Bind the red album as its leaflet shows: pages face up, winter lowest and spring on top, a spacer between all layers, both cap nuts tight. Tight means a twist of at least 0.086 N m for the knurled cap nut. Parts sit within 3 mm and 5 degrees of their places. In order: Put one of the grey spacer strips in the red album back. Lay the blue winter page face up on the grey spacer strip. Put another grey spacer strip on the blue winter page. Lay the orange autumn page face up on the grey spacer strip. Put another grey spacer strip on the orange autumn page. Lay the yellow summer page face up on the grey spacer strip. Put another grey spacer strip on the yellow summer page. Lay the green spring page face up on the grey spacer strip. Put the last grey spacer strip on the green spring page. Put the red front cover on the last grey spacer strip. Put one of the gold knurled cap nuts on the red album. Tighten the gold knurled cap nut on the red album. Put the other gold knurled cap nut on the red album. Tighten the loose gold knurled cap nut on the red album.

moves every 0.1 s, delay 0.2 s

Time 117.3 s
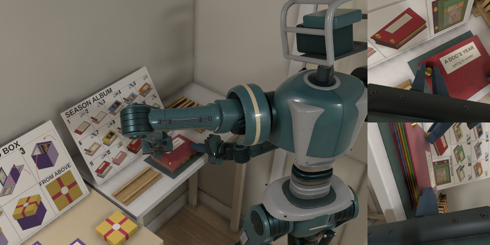C538 R506780566418529550475404515000e621753563 L472782557493585553599500514015e466679478

hold
hold
L499500500497498499500
L499500500491496498500
L500502499487494496500
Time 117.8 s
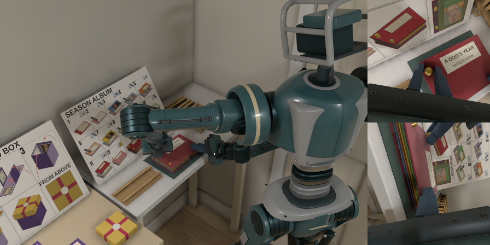C538 R506780566418529550475404515000e621753563 L472782557493585553599500514023e466680478

L501502499486493495500
L501501499485492495500
L501501498485492495500
L501500498485493495500
L500500499485493496500
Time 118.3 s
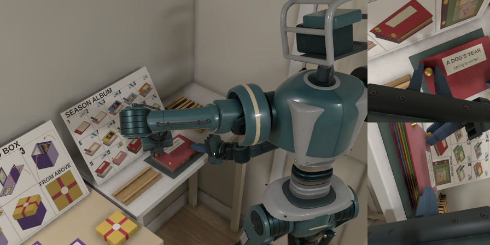C538 R506780566418529550475404515000e621753563 L472782556493595532597498526023e464683481

L500500499485493496500
L501500498486493496500
L501499499490484496500
L500500500495468498500
L500500500499457500500
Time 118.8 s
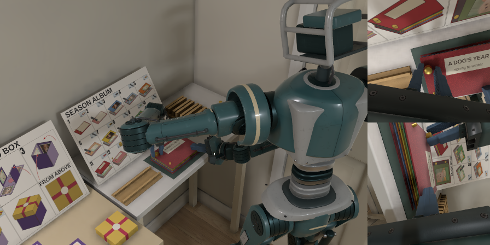C538 R506780566418529550475404515000e621753563 L472782555499600504592499539023e464698484

L500500500500454500500
L500501500500454500500
L500501500500453499500
L500500500500453499500
L499500500500453500500
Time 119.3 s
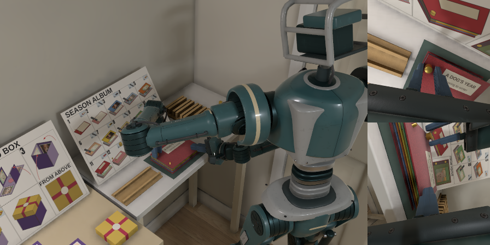C538 R506780566418529550475404515000e621753563 L472782555500600500541500591023e464702485

L500500500500454500500
L500500500500454500500
L500500500500464500500
L500501500500482499500
hold
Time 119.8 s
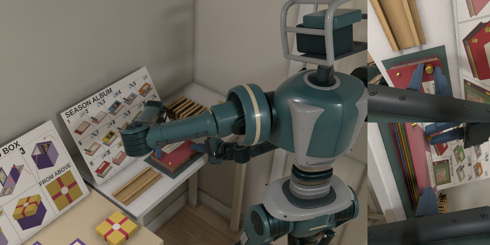C538 R506780566418529550475404515000e621753563 L472782555500600500456500590023e464702485

hold
hold
L499500500500492500500
L499500500500486500477
L499500500500490500500
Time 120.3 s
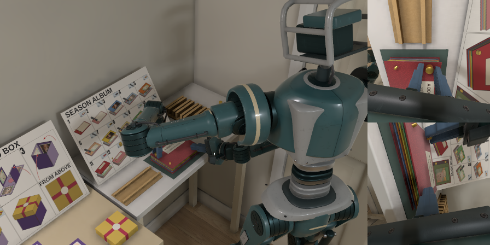C538 R506780566418529550475404515000e621753563 L472782555501600500441500581023e464702485

hold
hold
L500500500500503500500
L500500500500522500500
L500500500500542501500
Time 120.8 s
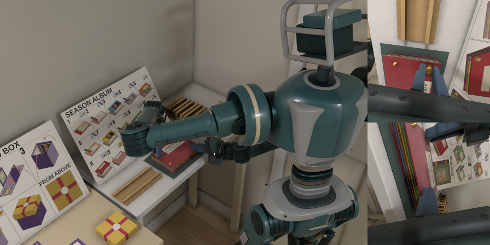C538 R506780566418529550475404515000e621753563 L472782555500600500432500573015e464702485

L500500500500552501500
L500500500500554501500
L500500500500553501500
L499500500500553501500
L499500501500553500500
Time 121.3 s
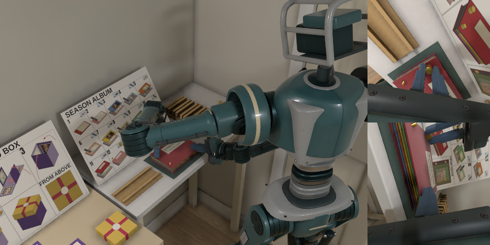C538 R506780566418529550475404515000e621753563 L472782555500600500507500600015e464702485

L500500501500553500500
L500500501501553501500
L500500500501553501500
L500500500500554500500
L500500500500554500500
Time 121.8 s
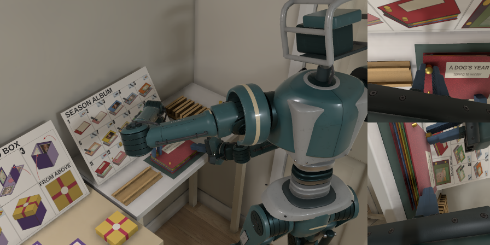C538 R506780566418529550475404515000e621753563 L472782555500600500588500548015e464701485

L500500500500553500500
L500500500500554501500
L501500500500553501500
L501500500500553500500
L501500500500553500500
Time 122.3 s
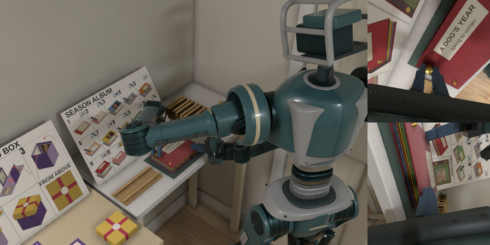C538 R506780566418529550475404515000e621753563 L472782555500600500587500451015e464701485

L501500500501553500500
L501500500501553500500
L501501500500554500500
L501501500500554500500
L501500500500553500500
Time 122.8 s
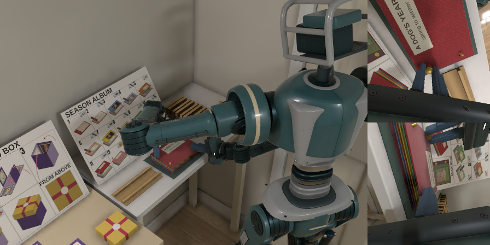C538 R506780566418529550475404515000e621753563 L472782555500600500506500400015e464701485

L501500500501553500500
L501500500501554500500
L501500500500553501500
L500500500500549501510
L500500500500531500508
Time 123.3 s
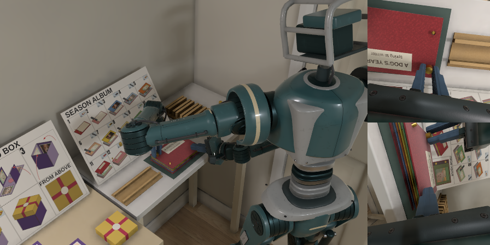C538 R506780566418529550475404515000e621753563 L472782555500600500419500441015e464701485

L500500500500511500500
hold
L500500500500496500500
L500500500500476500500
L500500500500456500500
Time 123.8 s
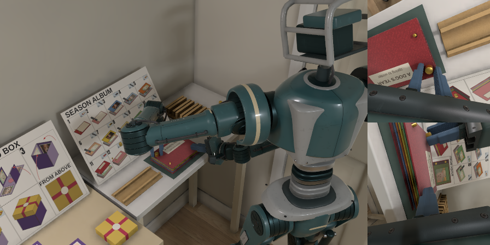C538 R506780566418529550475404515000e621753563 L472782555500600500403500475023e464700486

L500501500500446499500
L500501500500445499500
L499500500500444499500
L499500500500445499500
L500500500500445500500
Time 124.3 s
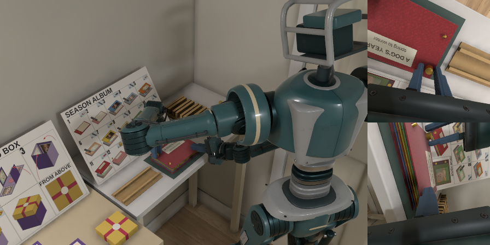C538 R506780566418529550475404515000e621753563 L472783555500600500455500410023e464701485

L500500500499444500500
L500501500500444499500
L500501500500444499500
L500500500500445499500
L500500500500445500500
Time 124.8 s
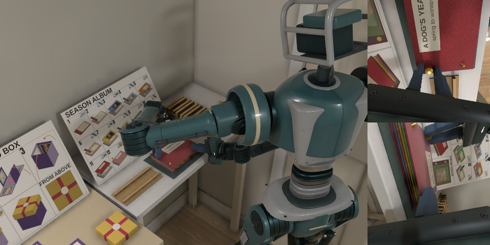C538 R506780566418529550475404515000e621753563 L472783555500600500555500417023e464701485

L500500500500445500500
L500500501500445499500
L500500500500444499500
L500501500500444500500
L500501500500444500500
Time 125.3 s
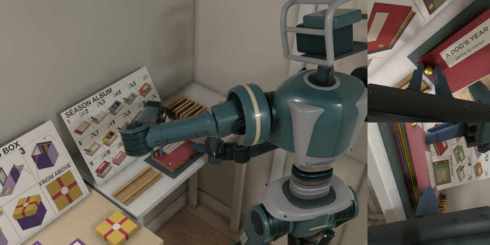C538 R506780566418529550475404515000e621753563 L472783555501600500600499505023e464701485

L500500500500444499500
L500500500500445499500
L500500500499445500500
L500501500499444500500
L499501500500445499500
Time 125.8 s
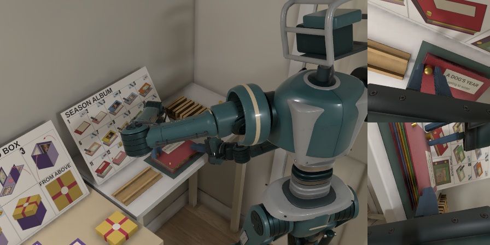C538 R506780566418529550475404515000e621753563 L472783555500600500545500589023e464701485

L499500500500445499500
L500500500500444500500
L500500500500444500500
L500500500500449499500
L500500500500468499500
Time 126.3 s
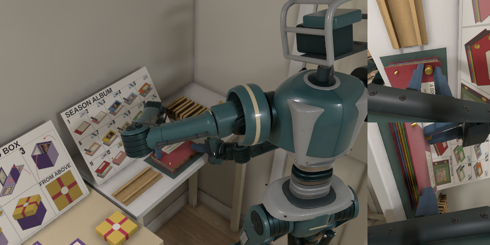C538 R506780566418529550475404515000e621753563 L472783555500600500445500584023e464702485

L500500500500488500500
hold
L500500500500500500477
hold
hold
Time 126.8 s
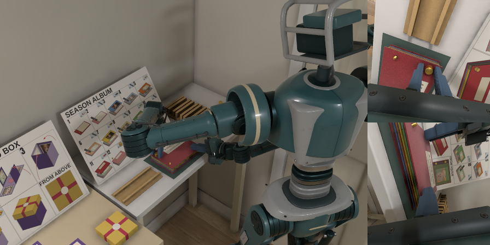C538 R506780566418529550475404515000e621753563 L472783555500600500418500557023e464702485

hold
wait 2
L500501500499524500500
L500501500500547500500
L500501500500554501500
L500501500500555501500
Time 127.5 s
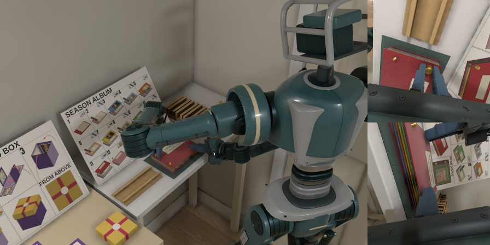C538 R506780566418529550475404515000e621753563 L472783555500600500426500568015e464703485

L500501501500556501500
L500501501500556500500
L500501501501556500500
L500501501501555500500
L500501501501555500500
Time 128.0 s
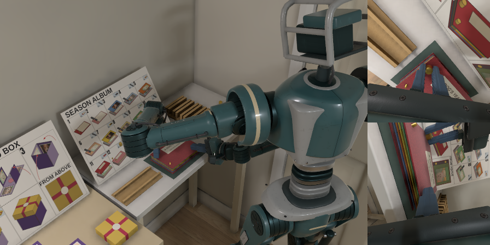C538 R506780566418529550475404515000e621753563 L472783555500600499521500598015e464702485

L500501501501555500500
L500501501501555501500
L500501501501556501500
L500501501500556500500
L500501501500555500500
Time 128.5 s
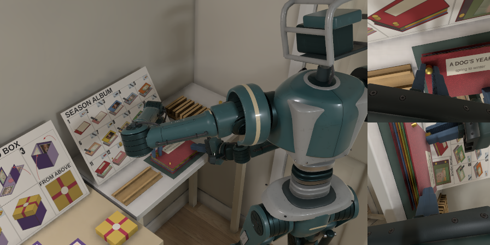C538 R506780566418529550475404515000e621753563 L472783555500600500595500532015e464702485

L500501501501555500500
L500501501501556500500
L500501501501556501500
L500501501500555501500
L500501501500556501500
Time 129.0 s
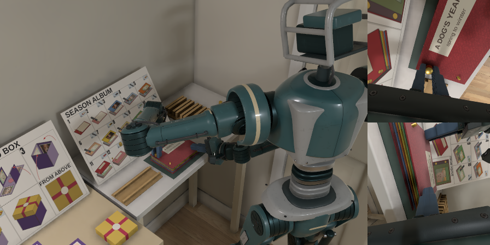C538 R506780566418529550475404515000e621753563 L472783555500600500575499434015e464701485

L500501501500556500500
L500501501500556500500
L500501501501556500500
L500501500501556500500
L500500500500555500500
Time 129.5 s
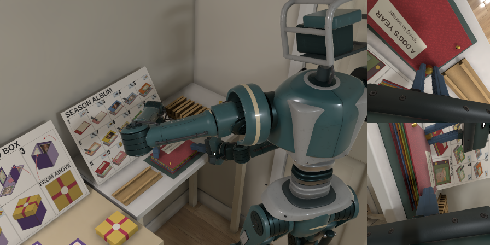C538 R506780566418529550475404515000e621753563 L472783555500600499481499402015e464701486

L500501500500555501500
L500501500500552501510
L500501500500533500508
L500500500
hold
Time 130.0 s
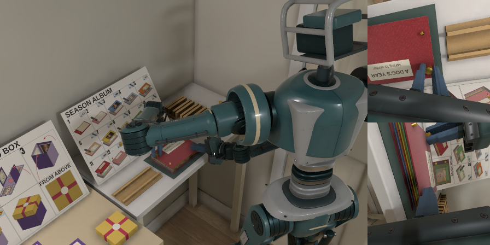C538 R506780566418529550475404515000e621753563 L472783555500600500406500465019e464701486

L500500500500496500500
L500500500500477500500
L500500500500456500500
L499500500500446500500
L499500500500445500500
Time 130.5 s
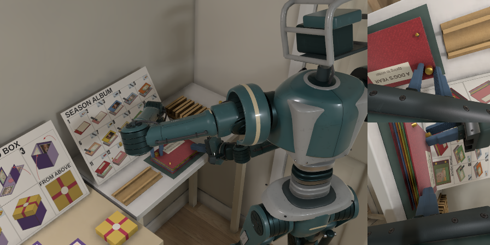C538 R506780566418529550475404515000e621753563 L472783555500600500408500462023e464701486

L500500500500444499500
L500500500500444499500
L500500500500444499500
L500501500500445500500
L500501500500445500500
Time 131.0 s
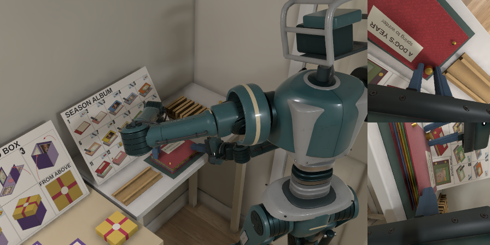C538 R506780566418529550475404515000e621753563 L472783555500600500485500401023e464701485

L500500500500444499500
L500500501500444499500
L500500501500445500500
L500500500500445500500
L500500500500444499500
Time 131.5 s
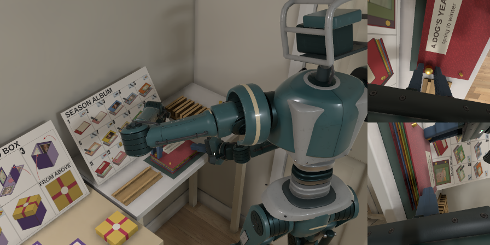C538 R506780566418529550475404515000e621753563 L472783555500600500578500438023e464702485

L500500500500444499500
L500500500500445500500
L500500500500445500500
L500500500500445499500
L500500500500444499500
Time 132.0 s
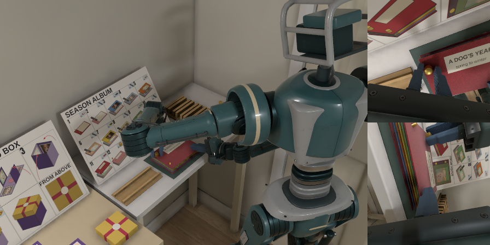C538 R506780566418529550475404515000e621753563 L472783555500600500593500536023e464702485

L499500500500444500500
L499500500500444500500
L500500500500445499500
L500500500500445499500
L500500500499445499500
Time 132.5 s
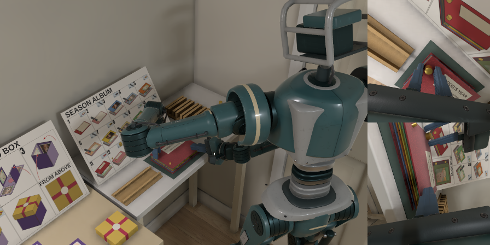C538 R506780566418529550475404515000e621753563 L472783555500600500515500599023e464702485

L500500500499445499500
L500500500500448500500
L500501500500468500500e499496501
hold
L499500501500498500500
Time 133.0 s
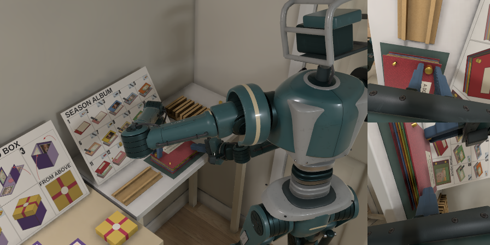C538 R506780566418529550475404515000e621753563 L472783555500600500424500565023e464703485

L500500500500500500477
hold
hold
hold
hold
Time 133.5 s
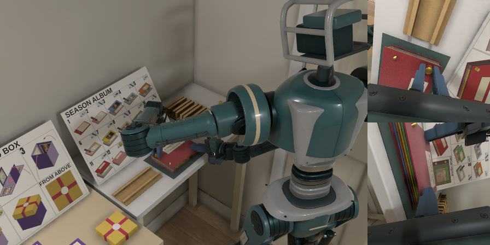C538 R506780566418529550475404515000e621753563 L472783555500600500418500557015e464702485

hold
L500500500500523500500
L500500500500546500500
L500500500500555500500
L500500500500555501500
L499500500500556501500
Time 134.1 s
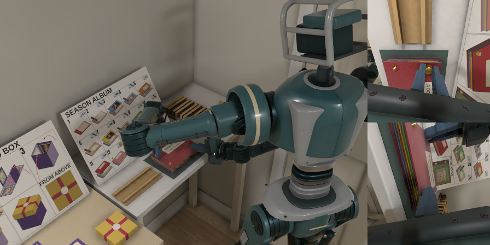C538 R506780566418529550475404515000e621753563 L472783555500600500450500586015e464702485

L499500500500555500500
L499500501501556500500
L499500501501555501500
L500500501501556501500
L500500501501556501500
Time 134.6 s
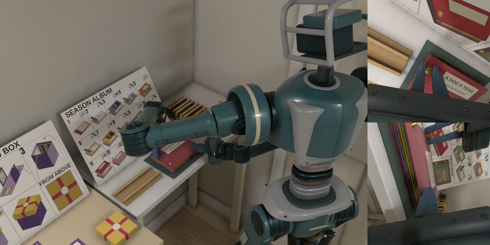C538 R506780566418529550475404515000e621753563 L472783555501600500550500587015e464702485

L500500500500555500500
L500500500500555500500
L500500500500555501500
L500500500500556501500
L500500500500556500500
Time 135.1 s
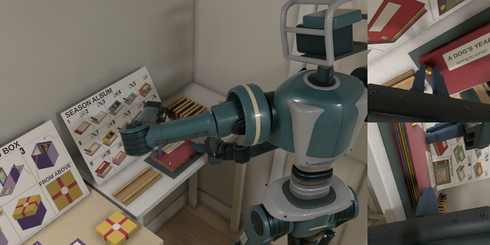C538 R506780566418529550475404515000e621753563 L472783555500600500600500501015e464701485

L501500500500555500500
L501500500501555501500
L501500500500556500500
L501500500500556500500
L501500500500556500500
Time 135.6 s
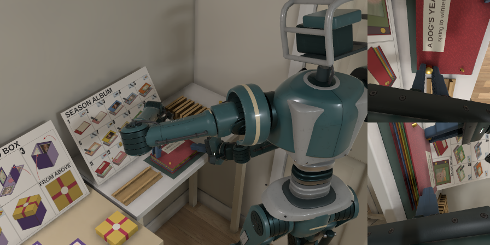C538 R506780566418529550475404515000e621753563 L472783555500600500560500420015e464701485

L501500500500555500500
L501500501500555500500
L501500500501555500500
L500500500501555500500
L500500500500556501500
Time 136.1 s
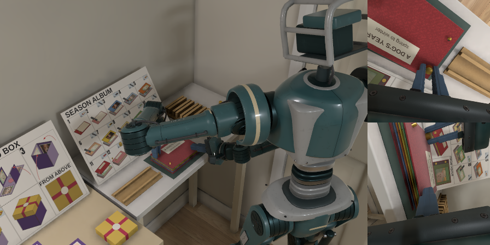C538 R506780566418529550475404515000e621753563 L472783555500600500451500413015e464701486

L500500500500552501510
L500500500500532500508
L500500500500511500500
hold
L499500500500496500500
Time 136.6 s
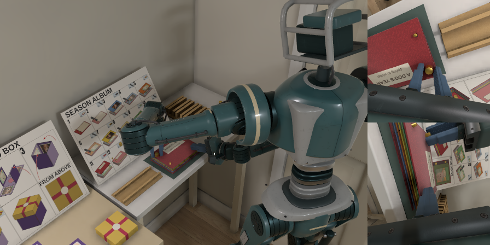C538 R506780566418529550475404515000e621753563 L472783555500600500403500474023e464701486

L499500500500477500500
L500500500500456500500
L500500500500447500500
L500500500500445499500
L500500500500444499500
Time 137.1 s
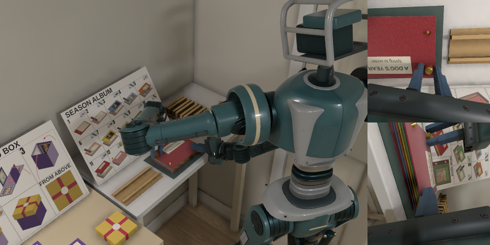C538 R506780566418529550475404515000e621753563 L472783555500600500423500436023e464701486

L500500500500444499500
L500500500500444499500
L500501500500445500500
L500501500499445500500
L500500500500444499500
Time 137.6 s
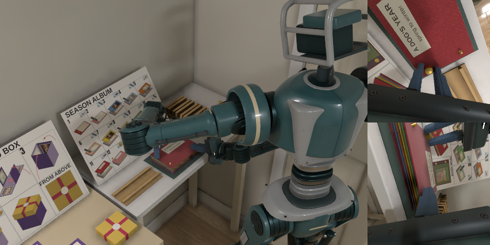C538 R506780566418529550475404515000e621753563 L472783555500600500516500401023e464701485

L500500500500444499500
L500500500500445500500
L500500501500445500500
L500500501500444499500
L500500500500444499500
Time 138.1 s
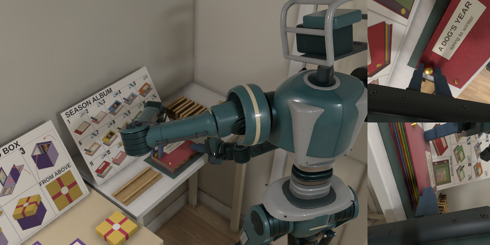C538 R506780566418529550475404515000e621753563 L472783555500600500593500464023e464701485

L500500500500445500500
L500500500500444500500
L500500500500444499500
L499500500500445499500
L499500500499445500500
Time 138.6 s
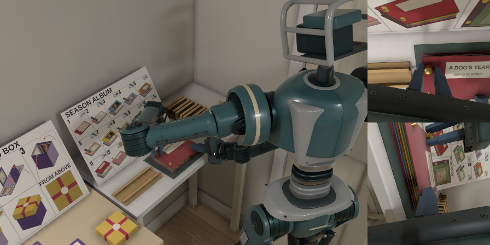C538 R506780566418529550475404515000e621753563 L472783555500600500578500563023e464702485

L500500500499444500500
L500500500500444499500
L500500500500445499500
L500500500500445500500
L500501500500444500500
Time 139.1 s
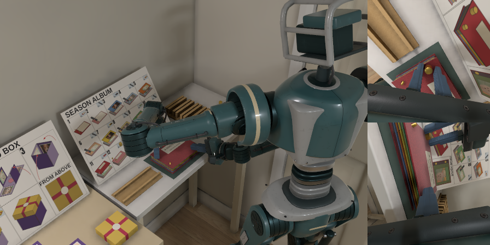C538 R506780566418529550475404515000e621753563 L472783555501600500485500599023e464702485

L500500500500448500500
L500500500500467499500
hold
hold
L499500501500500500477
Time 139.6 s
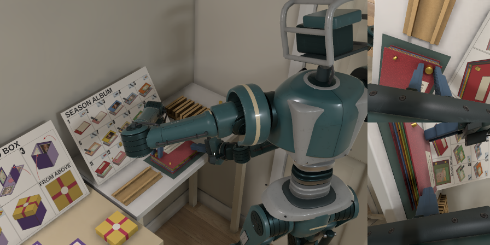C538 R506780566418529550475404515000e621753563 L472783555500600500418500557023e464702485

hold
L500500500
hold
hold
hold
L500500500500523501500
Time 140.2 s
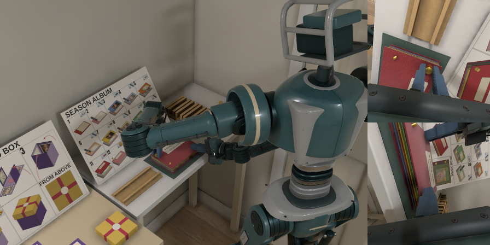C538 R506780566418529550475404515000e621753563 L472783555501600500418500557015e464702485

L500500500500547501500
L500500500500555501500
L500500500500555501500
L500500500501556501500
L500500500501556500500
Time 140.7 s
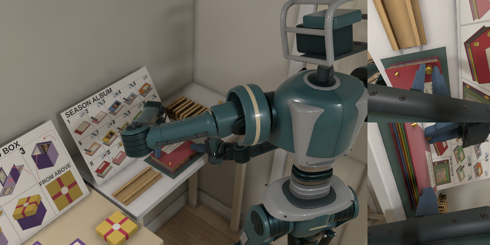C538 R506780566418529550475404515000e621753563 L472783555500600500469500595015e464702485

L500500501500555500500
L500500501500555501500
L500500500501556501500
L500500500501556500500
L500500500500556500500
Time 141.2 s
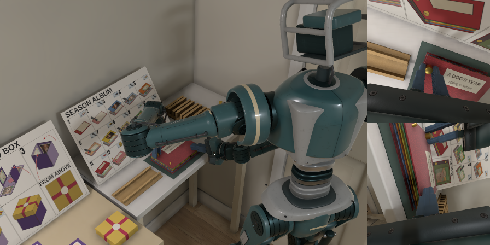C538 R506780566418529550475404515000e621753563 L472783555500600500566500575015e464702485

L500500500500556500500
L500500500500556500500
L500500500500555501500
L500500500500556501500
L500500500500557500500
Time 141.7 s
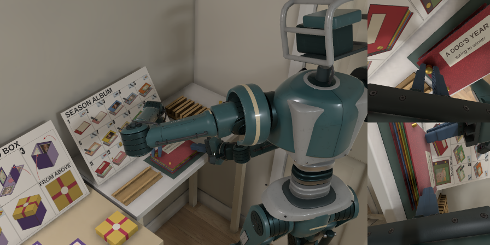C538 R506780566418529550475404515000e621753563 L472783555501600500598499480015e464702485

L501500500500557500500
L501500500501556500500
L500500500500556500500
L500500500500557501500
L500500500500556501500
